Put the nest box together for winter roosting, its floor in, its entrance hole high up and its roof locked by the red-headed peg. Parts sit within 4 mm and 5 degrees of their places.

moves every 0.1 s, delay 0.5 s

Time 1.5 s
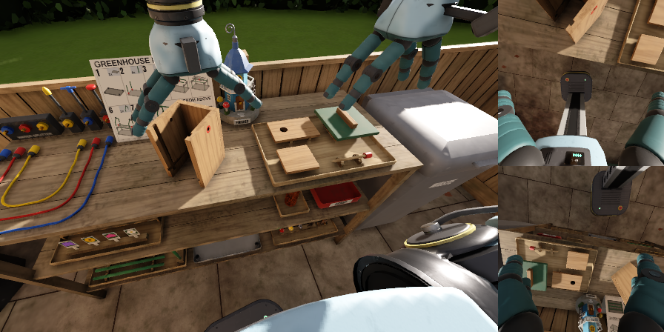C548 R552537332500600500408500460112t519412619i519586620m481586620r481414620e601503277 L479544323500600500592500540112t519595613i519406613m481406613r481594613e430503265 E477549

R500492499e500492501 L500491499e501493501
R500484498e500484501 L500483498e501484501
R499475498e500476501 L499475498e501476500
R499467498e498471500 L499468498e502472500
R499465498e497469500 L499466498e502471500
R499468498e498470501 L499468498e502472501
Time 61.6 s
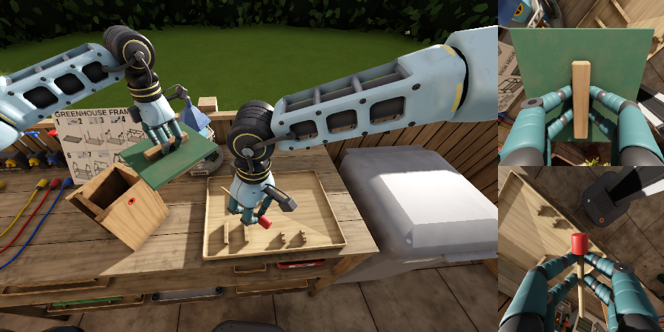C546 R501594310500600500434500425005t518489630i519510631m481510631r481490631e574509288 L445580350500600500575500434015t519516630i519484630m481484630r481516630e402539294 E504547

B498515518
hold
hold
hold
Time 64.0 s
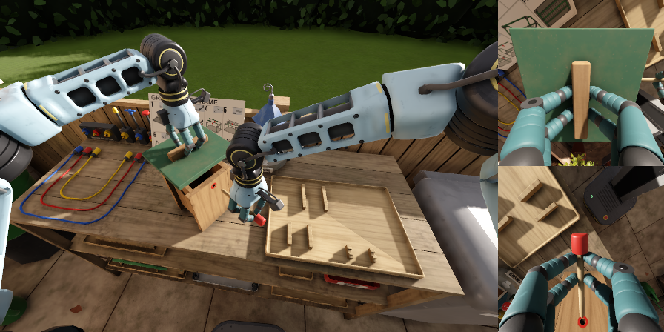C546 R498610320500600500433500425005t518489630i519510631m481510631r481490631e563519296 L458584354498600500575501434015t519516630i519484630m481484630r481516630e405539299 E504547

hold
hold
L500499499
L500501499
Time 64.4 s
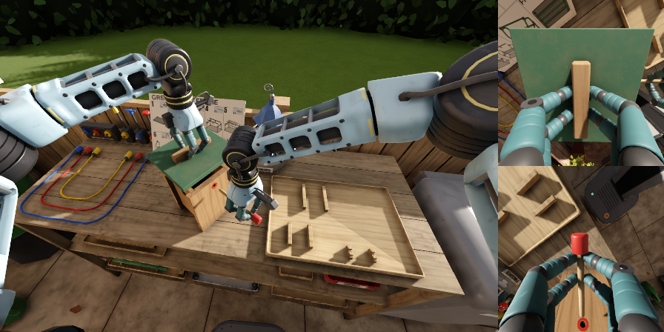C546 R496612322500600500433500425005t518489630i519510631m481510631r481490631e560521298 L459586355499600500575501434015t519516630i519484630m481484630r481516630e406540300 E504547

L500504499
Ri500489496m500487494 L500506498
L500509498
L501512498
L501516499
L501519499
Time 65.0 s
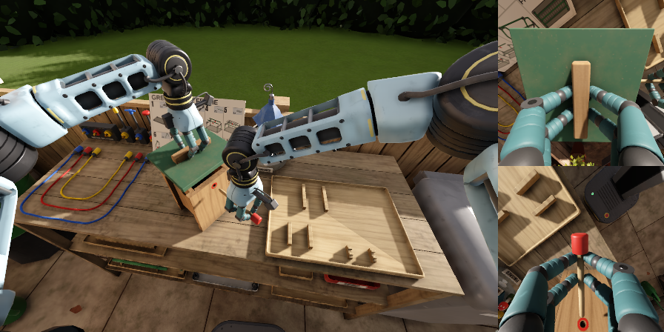C546 R496612322500600500433500425005t518489630i519510631m481510631r481490631e560521298 L459586355499600500575501434015t519516630i519484630m481484630r481516630e406540300 E504547

L500521499
L501519498
L501516498
L501512498
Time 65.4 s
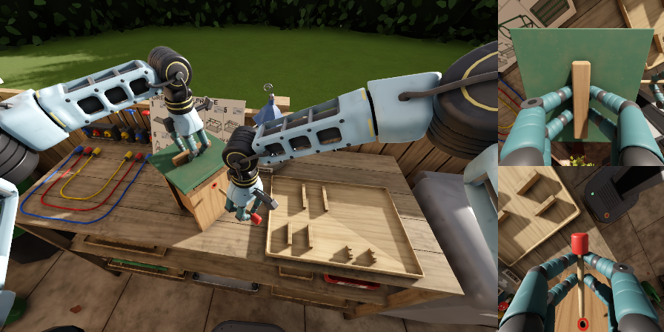C546 R496612322500600500433500425005t518489630i519510631m481510631r481490631e560521298 L458589355499600500575501434015t519516630i519484630m481484630r481516630e406542300 E504547

L501507499
hold
L501501498
hold
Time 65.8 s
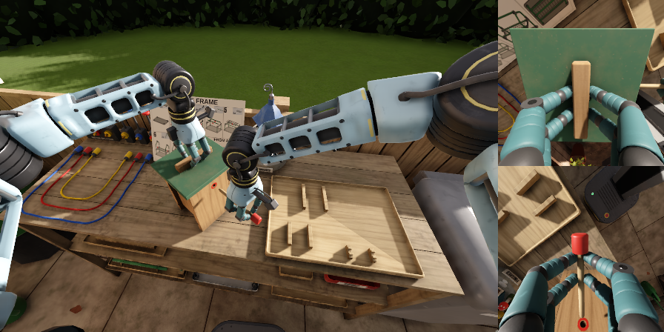C546 R496612322500600500433500425005t518489630i519510631m481510631r481490631e560521298 L458596355499600500575501434015t519516630i519484630m481484630r481516630e405544300 E504547

hold
hold
R500500499 L501500498t500485494i500525487m500525486r500475487
R498500501 Lt500495499i500509497m500509497r500491497
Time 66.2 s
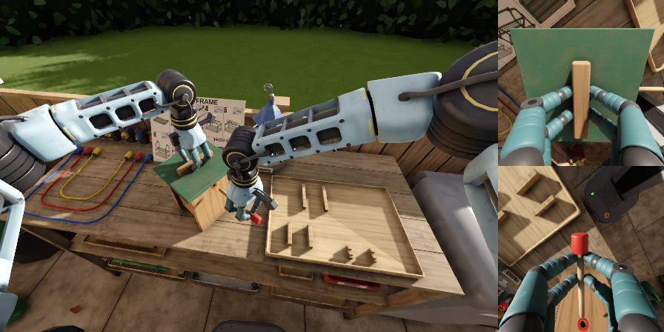C546 R496612322500600500433500425005t518489630i519510631m481510631r481490631e560521298 L458600355499600500575501434015t519516630i519484630m481484630r481516630e405546300 E504547

R495500503 Lt500501500i500499500m500499500r500501500
R492499506 L501499499t500503500i500497500m500497500r500503500
R491499507 L500496499500499501500t500505500i500496500m500496500r500505500
R491499507 L500491499t500513500i500487500m500487500r500513500
R492499506 L501481499t500512501r500512501
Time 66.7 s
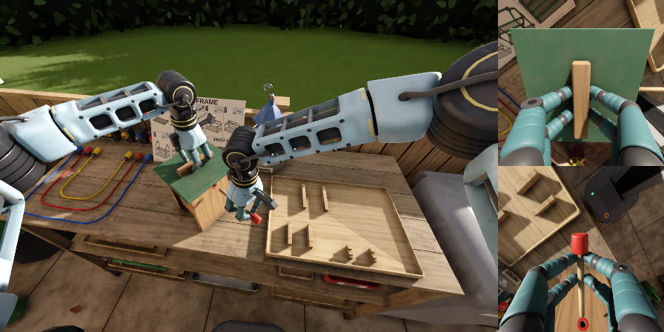C546 R496612322500600500433500425005t518489630i519510631m481510631r481490631e560521298 L459600355499600500575501434016t519516630i519484630m481484630r481516630e405546300 E504547

R493500506 L500472498500500500500t500508501i500491500m500491500r500509501
R492500506 L494465499
R492500507 L485464499i500499500
R489499509 L472465500
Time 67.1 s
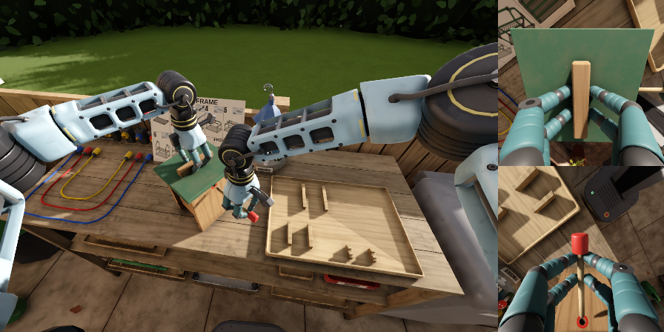C546 R494612324500600500433500425005t518489630i519510631m481510631r481490631e558523299 L458600355499600500576501434022t519519630i519481631m481481631r481519630e405546300 E504547

R488499510 L461469501
R486499511 L461475501
R486499511 L468482500
R486499512 L481489499
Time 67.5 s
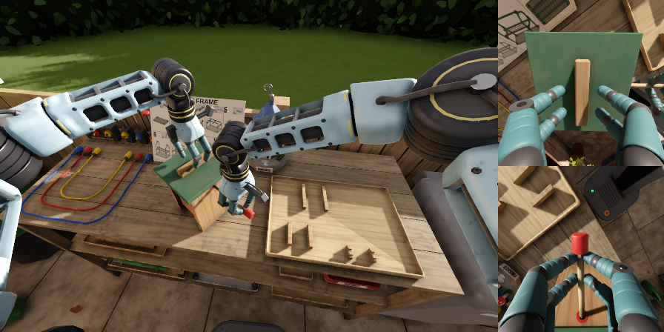C546 R491612326500600500433500425005t518489630i519510631m481510631r481490631e555524299 L458593355498600501576502435045t519530631i519470631m481470631r481530631e405543300 E504547

R488500511
R490500509
R493499506
R496499503
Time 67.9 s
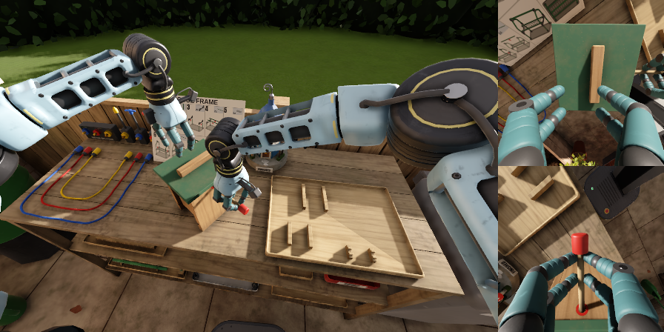C546 R487612330500600500433500425005t518489630i519510631m481510631r481490631e551527300 L447583355499600501576501435045t519530631i519469631m481469631r481530631e400540296 E504547

hold
hold
hold
hold
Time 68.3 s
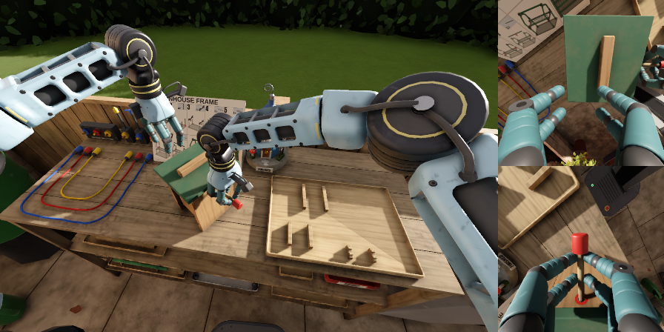C546 R483612334500600500433500425005t518489630i519510631m481510631r481490631e547530300 L443580355499600500576501435045t519530631i519469631m481469631r481530631e399540295 E504547

Rt500504498i500494497m500493497r500507497
Rt500501500i500501500m500501500r500501500
Rt500498500i500502500m500502500r500498500
Rt500496500i500504500m500504500r500496500
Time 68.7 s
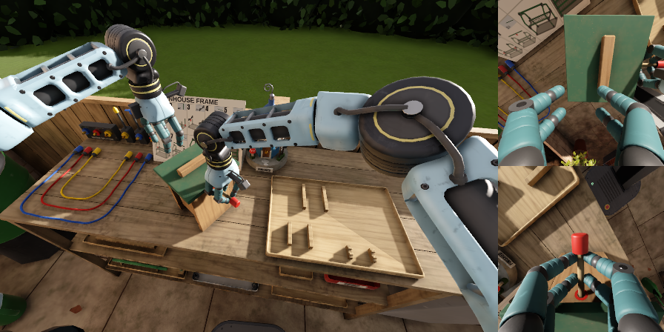C546 R481612335500600500433500425005t518489630i519510631m481510631r481490631e545531300 L443580355498600500576501435045t519530631i519469631m481469631r481530631e399540295 E504547

R503500497501500502500t500489500i500512499m500510499r500487499
R505501496503499504500t500487500i500514499m500513500r500486499
R509503493507499508500t500491501i500510500m500510500r500489500
R512504490511499512500r500495500
R515504487513500515500t500499500
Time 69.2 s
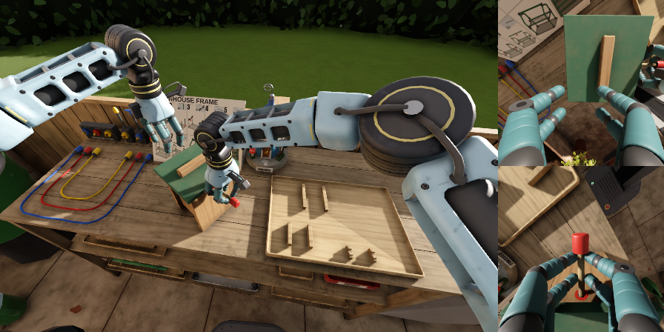C546 R481612335500600500433500425009t518488631i519512632m481513631r481488632e545531300 L443580355498600500576501435045t519530631i519469631m481469631r481530631e399540295 E504547

R516505485515500516500
R516505484515500517500
R516506484515499517500e525478489
R516506483514499517500e527486492 Le501496500
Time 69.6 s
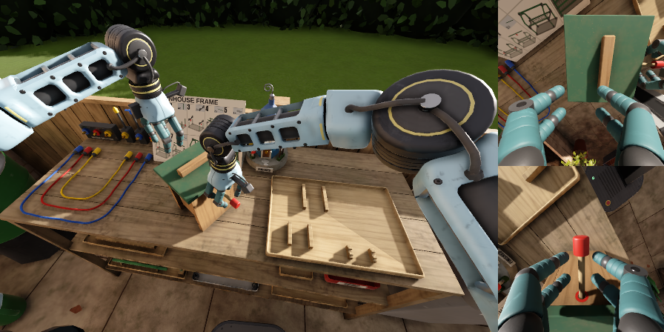C546 R483613334495600505434500425033t518475631i519524631m481524631r481475631e549529300 L443580355498600500576501435045t519530631i519469631m481469631r481530631e399540294 E504547

R516506482513498517500e535501497
R514506482512498516500e544518502
R512505485510499514500e548533505
R509502490507499510500e539531503
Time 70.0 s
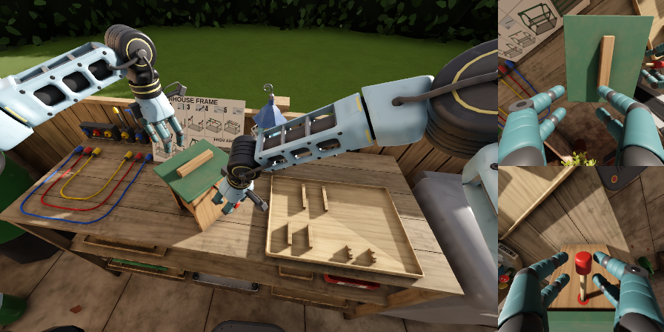C546 R487615331477595522434501425034t518475631i519525631m481525631r481475631e559521298 L442580355498600500576501435045t519530631i519469631m481469631r481530631e398540295 E504547

R506500494505500506500e526524502
Re514515501
hold
hold
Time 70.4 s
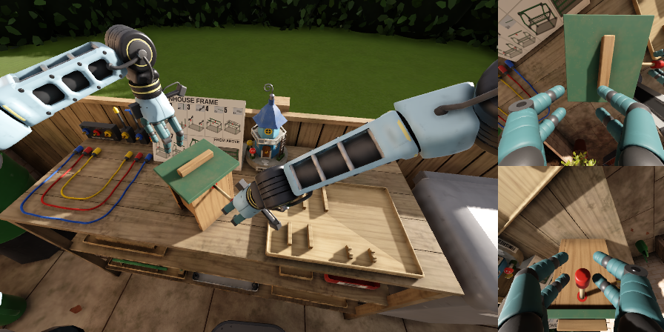C546 R492617326461586534435500424034t518475631i519525631m481525631r481475631e569519297 L443580355499600500576501435045t519530631i519469631m481469631r481530631e399539295 E504547

hold
hold
R501500499t500504500i500495500m500495500r500506500
Re504505500
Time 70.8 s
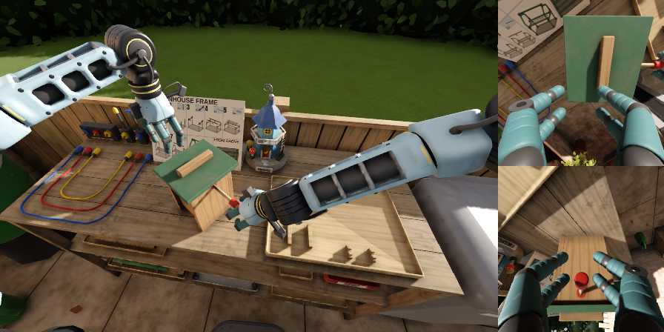C546 R493617325455581538435500424034t518475631i519525631m481525631r481475631e579528298 L442580355498600500576501435045t519530631i519469631m481469631r481530631e398539294 E504547

Rt500504500i500494500e504510501
Rt500504500i500494500m500495500r500506500
Rt500504500i500495500m500495500r500506500
Rt500504500i500495500m500495500r500506500e502504500
R500498500499500499500t500504500i500495500m500500501r500501500e501502500
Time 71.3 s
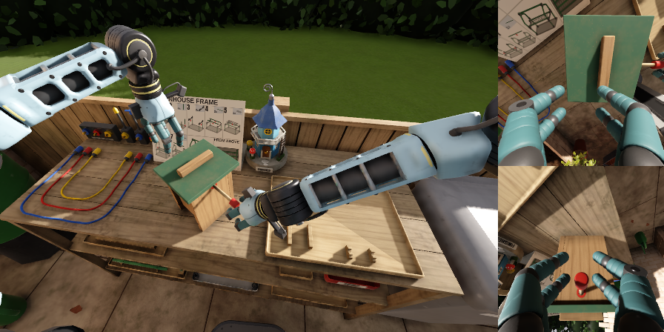C546 R493617325455581538435500424030t518477631i519523631m481523631r481477631e580529298 L442580355498600500576501435045t519530631i519469631m481469631r481530631e398539294 E504547

R498497501498500498500t500504500i500495500m500501500e498502501
R495495505497500497500t500504500i500495499e493499502
R492494507497500496500t500504500i500495500m500500499e487499504
R488494510497500496500t500504500i500495500e487502505
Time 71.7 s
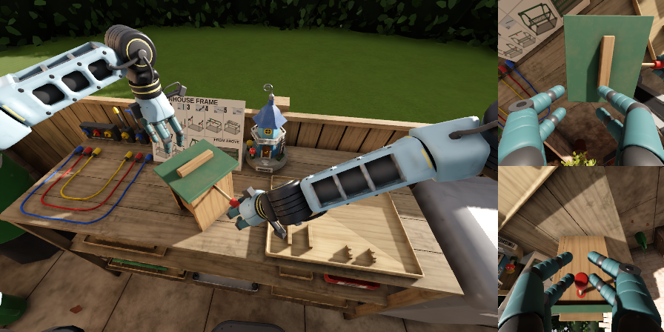C546 R493617325455581538435500424019t518482631i519517631m481518631r481483632e582531298 L442580355498600500576501435045t519530631i519469631m481469631r481530631e398539294 E504547

R484495512t500504500i500496500e486509507
R483498514t500504500i500495500
R482499515t500504500
R486499513500500500500t500504500
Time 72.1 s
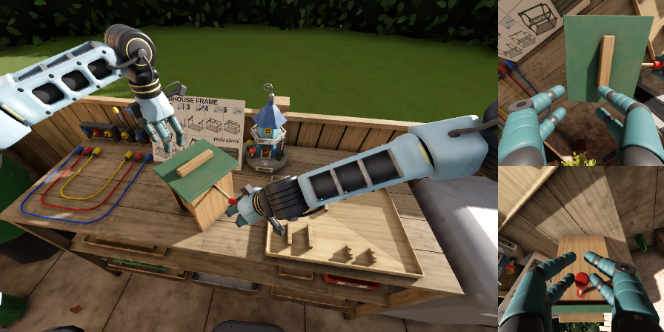C546 R492616326457582537435500424009t518486631i519511631m481519632r481483632e581531298 L442580355498600500576501435045t519530631i519469631m481469631r481530631e398539294 E504547

R490499509t500501500m500499500r500502499
R494499504t500503498i500493497m500494498r500508497
Rt500502498i500494497r500507498
Rt500503498i500494497
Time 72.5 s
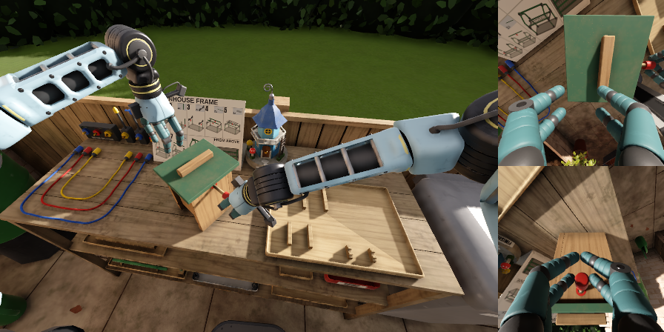C546 R487615330460585535435500424000t518491631i519506631m481519631r481483632e577533300 L442580355498600500576501435045t519530631i519469631m481469631r481530631e398539294 E504547

R501499499t500503499
Rm500495499
hold
hold
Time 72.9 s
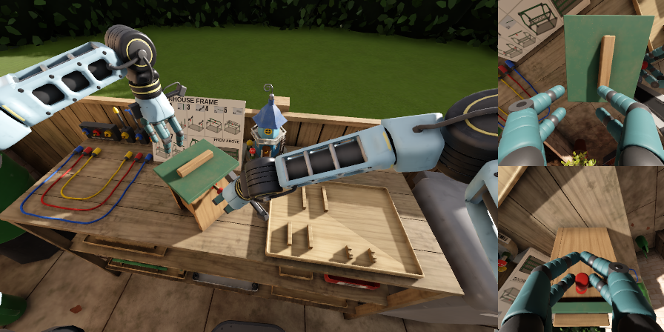C546 R484615333460585534435500424000t518492631i519505631m481519631r481485631e573534301 L442580355498600500576501435045t519530631i519469631m481469631r481530631e399539294 E504547

R501500500t500503499
R500500501i500496498
R498500502
R496499504t500502499
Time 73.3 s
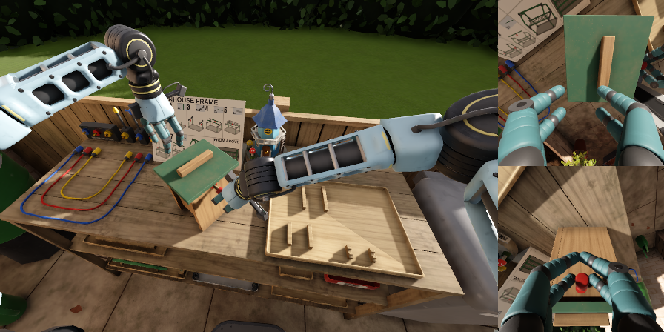C546 R483615333460585534435500424000t518492631i519505631m481519631r481485631e573534301 L442580355498600500576501435045t519530631i519469631m481469631r481530631e398539294 E504547

R494499506
R493499507
R492500506
R492500506
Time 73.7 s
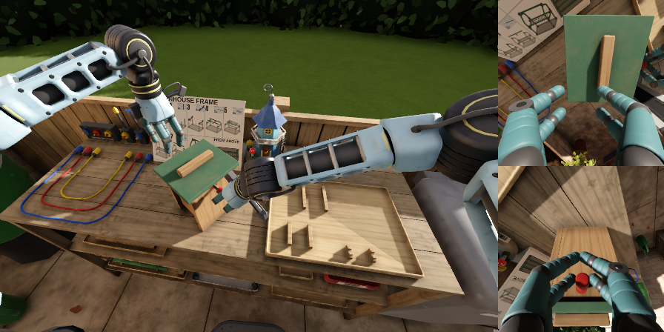C546 R483615333460585534435500424000t518492631i519505631m481519631r481485631e573534301 L442580355498600500576501435045t519530631i519469631m481469631r481530631e398539294 E504547

R493500505
R495499504
R497499502
hold
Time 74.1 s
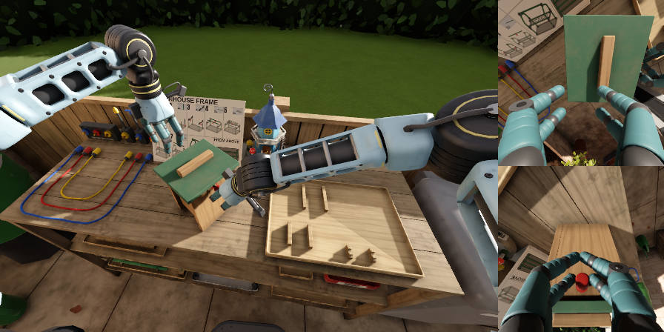C546 R481615336460585534435500424000t518492631i519505631m481519631r481485631e571535302 L442580355498600500576501435045t519530631i519469631m481469631r481530631e398539294 E504547

Ri500496498
hold
hold
hold
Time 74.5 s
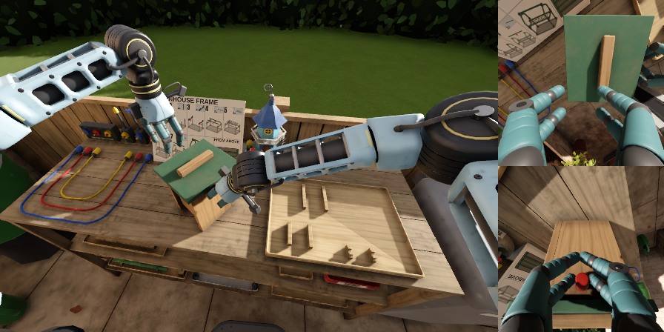C546 R479615337460585534435500424000t518492631i519505631m481519631r481485631e568536302 L442580355498600500576501435045t519530631i519469631m481469631r481530631e398539294 E504547

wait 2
Rt500501499i500498498
Rt500492501i500507501m500501500r500498500
Rt500480501i500522501m500509500r500488500
R501499499t500476501i500528501m500514500r500482500
R503499497t500482500
R506498494i500513499
R511495489
R516491484e514489495
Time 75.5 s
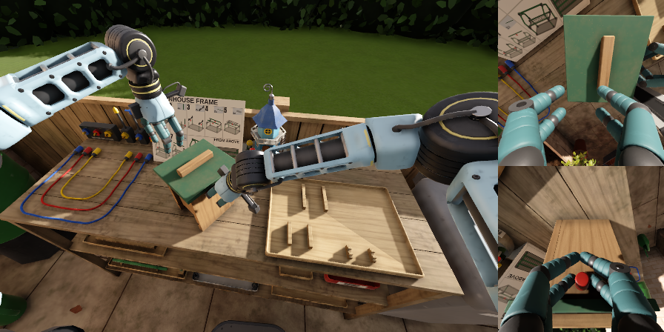C546 R478615338460585535435500424000t518490631i519506630m481519631r481485631e568536302 L442580355498600500576501435045t519530631i519469631m481469631r481530631e398539294 E504547

R519485478t500501500i500500499
R519478473i500499500
R519473469
R517470468
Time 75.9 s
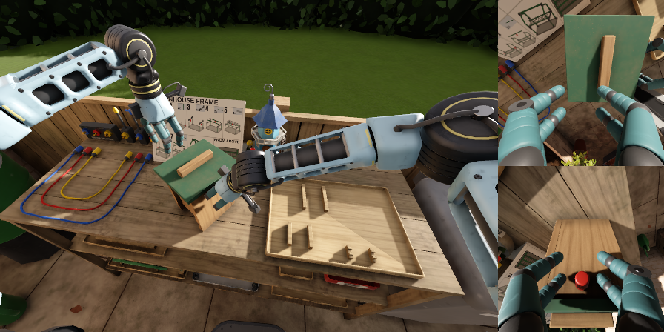C546 R479615337460585535435500424049t518467632i519532632m481532631r481468631e569536302 L442580355498600500576501435045t519530631i519469631m481469631r481530631e399539294 E504547

R514473473
R510480479
R506488487
hold
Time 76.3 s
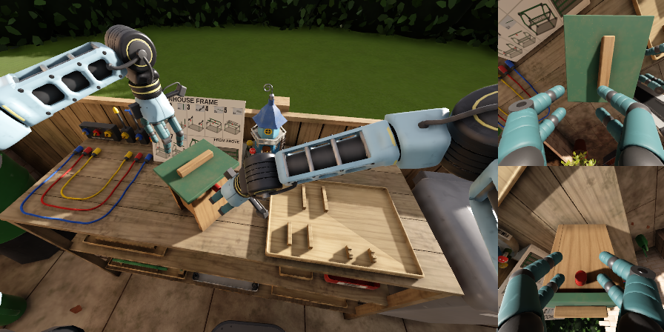C546 R484611332459585535435500424050t518467632i519533631m481533631r481467631e574532300 L442580355498600500576501435045t519530631i519469631m481469631r481530631e398539294 E504547

R502498497
Re499497499
hold
hold
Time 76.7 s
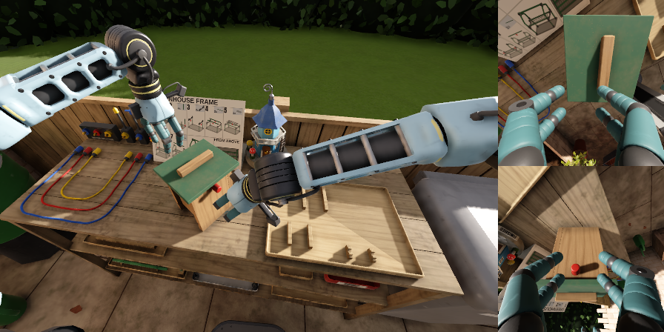C546 R488603323459584535435500424049t518467632i519533631m481533631r481467631e581526297 L442580355498600500576501435045t519530631i519469631m481469631r481530631e398539295 E504547

hold
hold
hold
hold
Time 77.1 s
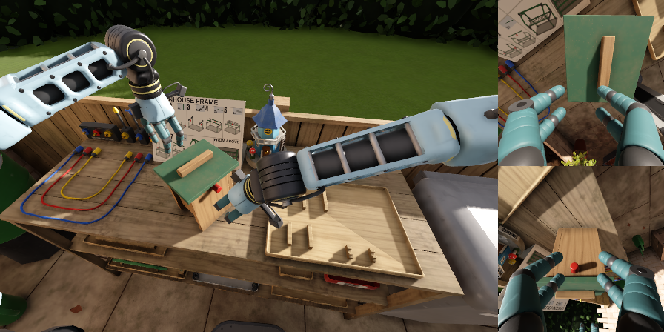C546 R489601322460585535435500424049t518467632i519533631m481533631r481467631e582525296 L442580355498600500576501435045t519530631i519469631m481469631r481530631e398539294 E504547

hold
hold
hold
hold
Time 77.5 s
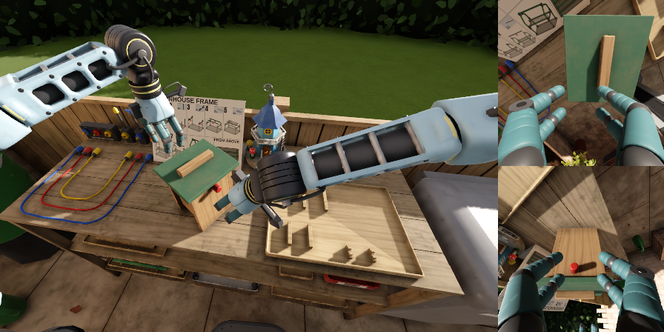C546 R489601322460585535435500424049t518467632i519533631m481533631r481467631e582524296 L442580355498600500576501435045t519530631i519469631m481469631r481530631e398539294 E504547

hold
hold
hold
hold
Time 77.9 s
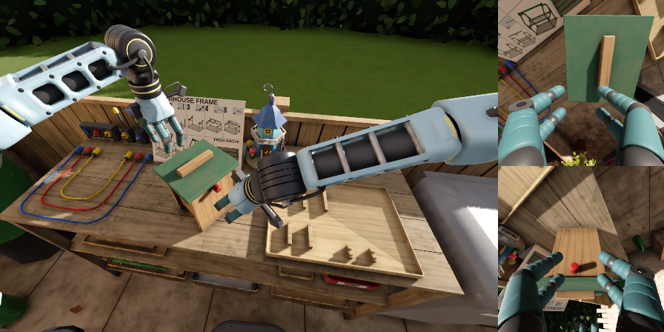C546 R489601322460585535435500424049t518467632i519533631m481533631r481467631e582524296 L442580355498600500576501435045t519530631i519469631m481469631r481530631e398539294 E504547

hold
hold
hold
hold
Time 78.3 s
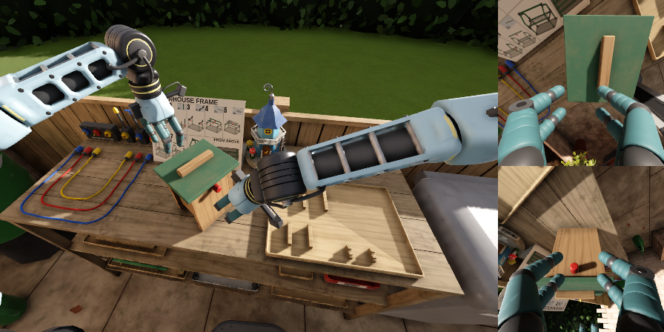C546 R489601322460585535435500424049t518467632i519533631m481533631r481467631e582524296 L442580355498600500576501435045t519530631i519469631m481469631r481530631e398539294 E504547

done
